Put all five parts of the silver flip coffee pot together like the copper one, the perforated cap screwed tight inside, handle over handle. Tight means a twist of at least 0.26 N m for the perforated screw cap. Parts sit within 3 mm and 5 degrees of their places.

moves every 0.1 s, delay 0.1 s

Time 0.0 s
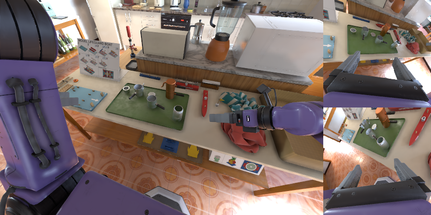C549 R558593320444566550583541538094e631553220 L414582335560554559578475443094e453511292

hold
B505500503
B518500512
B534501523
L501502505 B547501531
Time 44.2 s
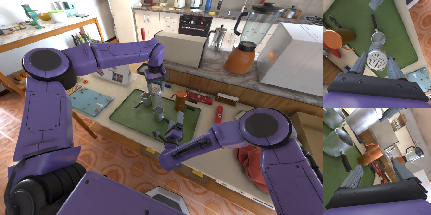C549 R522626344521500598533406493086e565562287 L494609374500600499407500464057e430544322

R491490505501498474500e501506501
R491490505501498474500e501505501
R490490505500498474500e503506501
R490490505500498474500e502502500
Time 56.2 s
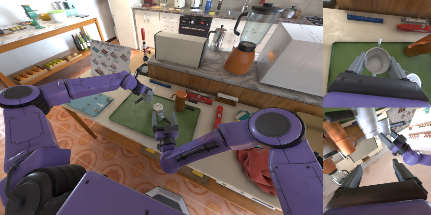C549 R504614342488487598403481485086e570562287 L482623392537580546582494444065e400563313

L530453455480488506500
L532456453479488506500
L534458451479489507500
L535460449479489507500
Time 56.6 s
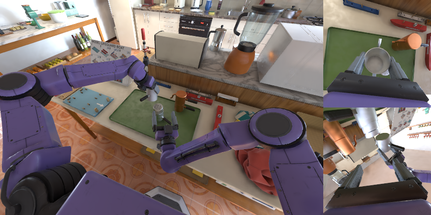C549 R504614342488487598403481485086e570562287 L492609379527591532589489456065e407553315

L535463448480489506500
L534468448481489506500
L531477451484491505500
L525487457487493504500
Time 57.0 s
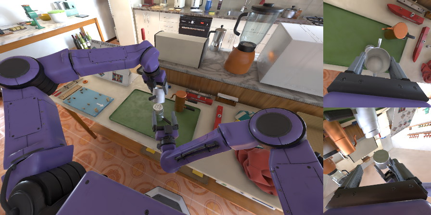C549 R504614342488487598403481485086e570562287 L502599363518597516594487469065e417544317

L518495467491496503500
L510499480
hold
L501500496499499500500
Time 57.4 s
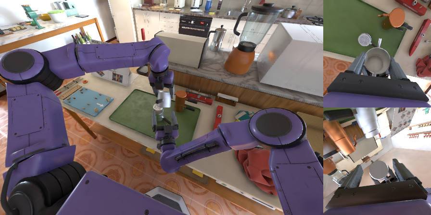C549 R504614342488487598403481485086e570562287 L506598355515598509596488474065e420542318

hold
hold
hold
hold
R501493505
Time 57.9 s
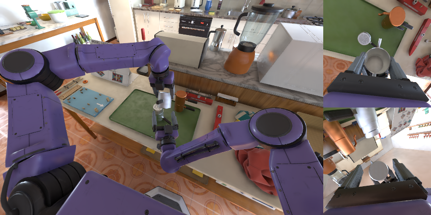C549 R504614342488487598403481485086e570562287 L507598354515598509596487474065e421542318

R502486511
R502480516
R503478518500500501500
R502479516
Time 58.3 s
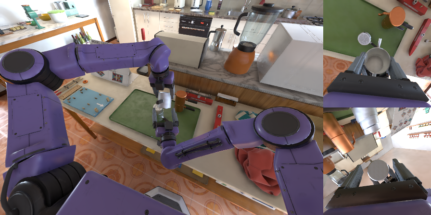C549 R505610345488487598403481485086e572560286 L507598354515598509596487474065e421542318

R502482514
R501488509
hold
hold
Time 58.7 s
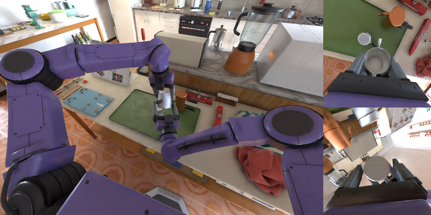C549 R505604350488487598403480485086e575558285 L507598354515598509596487474065e421542318

hold
hold
R500500500500500500460
R500500500500500500460
R500500500500500500460
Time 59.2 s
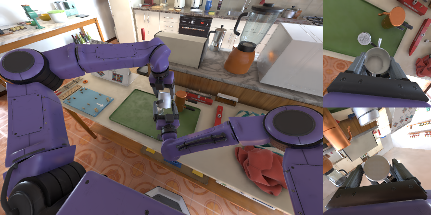C549 R505604350488487598403480485068e575558285 L507598354515598509596487474065e421542318

R500500499500500500490
R500500499500500500490
R500500499500500500490
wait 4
L501499500500500500521
hold
hold
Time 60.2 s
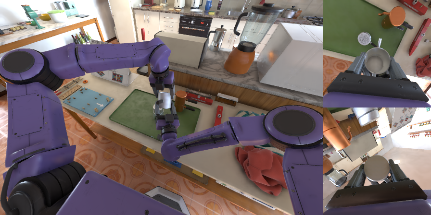C549 R505604350488487598403480485065e575558285 L507598355515598509596487474082e421542318

R500499500 L500500500
R500499499500501503500 L498495505
R500498496499503507500 L495485513501501500500
R500497494497505513500 L487478519504503499500
